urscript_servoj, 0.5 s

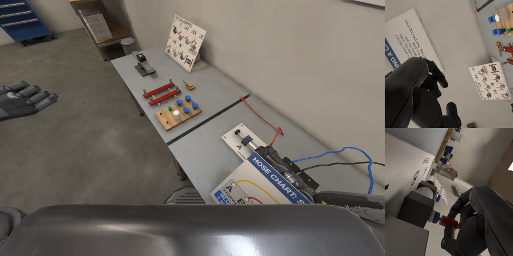R joints 24 83 -97 117 -94 -61 69, 320 -345 91, 94 -29 -20, 31 95 9, 1, tips 15 35 105, 18 57 108, 6 45 63, -10 43 55, -22 42 50. L joints 70 116 -80 114 2 40 7, 371 450 368, 96 -2 -27, 0 100 -6, 16, tips 17 -26 106, 17 -69 108, 6 -44 74, -10 -40 66, -21 -39 60. Torso joints 341. Base. Head 0 56. Camera 65 1 640, 55 0 -83, 0 -100 0
servoj([0.4245, 1.4409, -1.6896, 2.0464, -1.6335, -1.0605, 1.2117]) # right
rq_move(253) # right
set_thumb([0.015, 0.035, 0.105]) # right
set_index([0.018, 0.057, 0.108]) # right
set_middle([0.006, 0.045, 0.063]) # right
set_ring([-0.010, 0.043, 0.055]) # right
set_little([-0.022, 0.042, 0.050]) # right
servoj([1.2254, 2.0323, -1.4002, 1.9870, 0.0294, 0.6998, 0.1247]) # left
rq_move(213) # left
set_thumb([0.017, -0.026, 0.106]) # left
set_index([0.017, -0.069, 0.108]) # left
set_middle([0.006, -0.044, 0.074]) # left
set_ring([-0.010, -0.040, 0.066]) # left
set_little([-0.021, -0.039, 0.060]) # left
set_torso([0.341])
set_base([0.000, 0.000, 0.0000])
set_head([-0.0016, 0.9762])

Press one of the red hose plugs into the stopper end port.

servoj([0.4591, 1.4090, -1.7475, 1.9829, -1.6575, -1.0920, 1.2777]) # right
rq_move(255) # right
set_thumb([0.021, 0.060, 0.088]) # right
set_index([0.025, 0.032, 0.088]) # right
servoj([1.2232, 2.0293, -1.3966, 1.9883, 0.0274, 0.6952, 0.1278]) # left
rq_move(214) # left
set_thumb([0.017, -0.025, 0.106]) # left
set_ring([-0.010, -0.040, 0.065]) # left
set_little([-0.022, -0.040, 0.059]) # left
set_base([0.000, 0.000, -0.0001])
set_head([-0.0014, 0.9733])
